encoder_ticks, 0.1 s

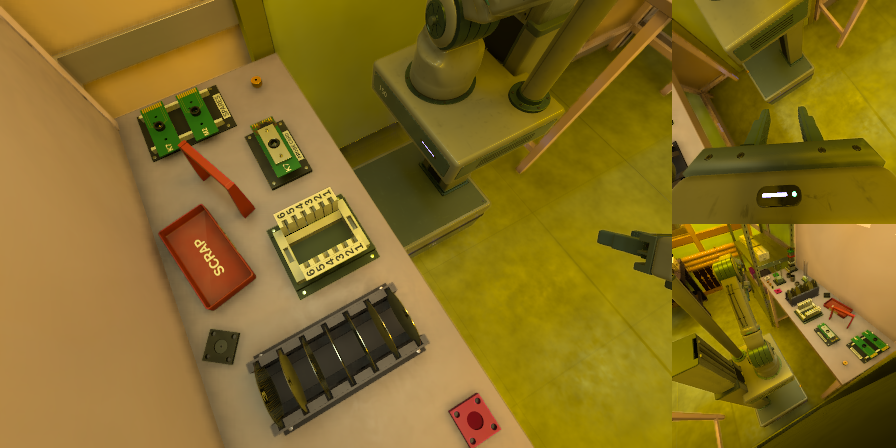R joints -85 40 -6 76 9 97 16, 115 483 985, -19 -51 -84, -88 47 -8, 40. Torso joints 469. Base. Camera 546 428 1440, -15 -35 -93, -88 47 -4
1085,2499,1975,2911,2152,3153,2236,40,469,0,0,2048

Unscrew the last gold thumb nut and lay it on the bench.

1085,2499,1974,2913,2153,3152,2235,40,443,0,0,2048
